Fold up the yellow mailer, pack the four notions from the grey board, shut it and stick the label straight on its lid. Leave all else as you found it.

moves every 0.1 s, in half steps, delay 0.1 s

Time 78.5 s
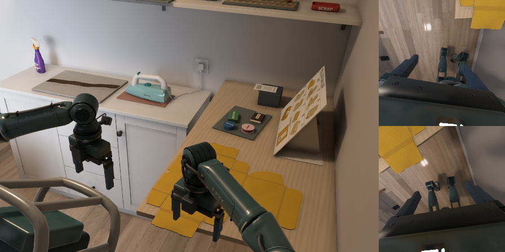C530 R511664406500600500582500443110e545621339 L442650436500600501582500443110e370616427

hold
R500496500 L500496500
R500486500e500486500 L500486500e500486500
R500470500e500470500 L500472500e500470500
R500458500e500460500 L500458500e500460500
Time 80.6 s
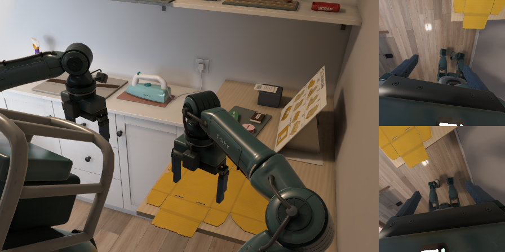C530 R511632406500600500582500443110e546589339 L442619436500600501582500443110e370585427

hold
hold
B500501499
B501503498
B501504496
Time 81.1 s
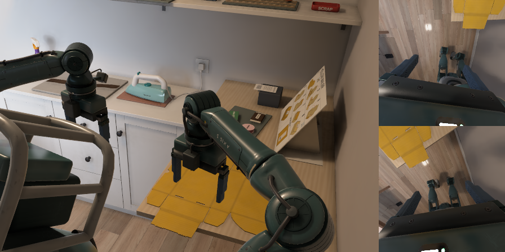C530 R511632406500600500582500443110e545589339 L442619436500600501582500442110e370585427

B501506495
B501508494
B502509492
B503511491
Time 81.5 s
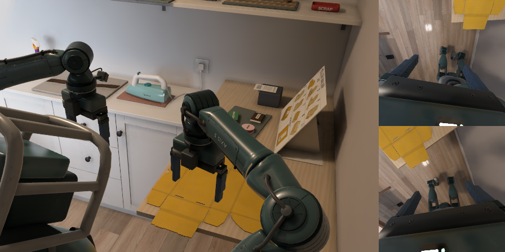C530 R510632406500600500581500441110e544589340 L441618438500600501581500441110e370585429

B503513489
B503514488
B504515487
B504517486
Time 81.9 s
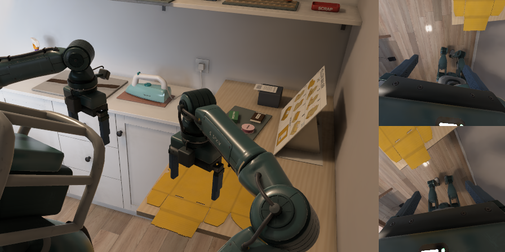C530 R509632408500600500579500439110e540589340 L441619442500600501579500438110e369585436

B504519484
B505521482
B505522481
B505523481
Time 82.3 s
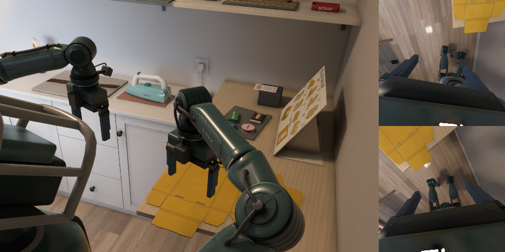C530 R507632411500600500576500435110e535589341 L441618449500600501576500434110e369585445

B506524480
B506526478
B506527477
B507528476
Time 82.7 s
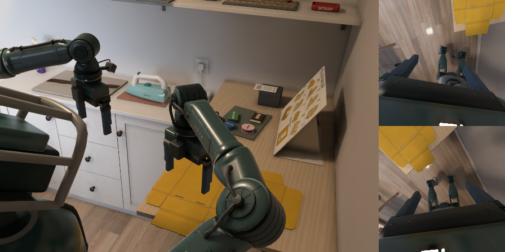C530 R504632415500600500571500430110e528589344 L441619457500600501571500430110e369585457

B507529475
B507531474
B508532473
B508533472
